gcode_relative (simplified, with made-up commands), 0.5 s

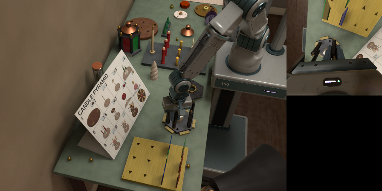R 404 -261 141, 0 0 -100, 41 -91 0, 16. Base. Camera 1154 -212 1145, -63 -16 -76, -24 97 0

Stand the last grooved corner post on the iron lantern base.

G91 G1 X-18.6 Y12.8 Z-14.2 A-0.1 B0.2 C4.8 S0.1
